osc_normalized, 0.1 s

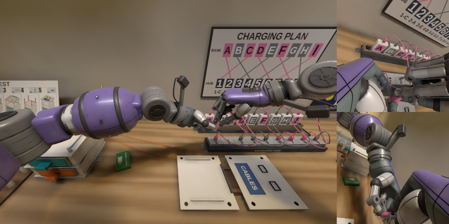R 505 -160 212, 15 32 -94, 44 83 35, 0, tips 15 35 125, 17 53 126, 6 43 74, -10 40 65. L 495 -158 187, -35 -87 -35, -86 15 48, 4, tips 17 -33 106, 18 -59 107, 7 -45 63, -11 -43 56. Base. Head 0 33. Camera 200 0 440, 84 0 -54, 0 -100 0

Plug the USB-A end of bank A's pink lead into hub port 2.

[0.000, 0.000, 0.000, 0.000, 0.000, 0.000, 1.00, 0.000, 0.000, 0.000, 0.000, 0.000, 0.000, 0.000, 0.000, 0.000, 0.000, 0.000, 0.000, -0.002, 0.000, -0.003, 0.000, 0.000, 0.000, 1.00, 0.000, 0.015, 0.006, -0.004, -0.020, 0.013, 0.000, 0.000, 0.000, 0.000, 0.000, 0.000, 0.000, 0.000, 0.000, 0.000, 0.000]
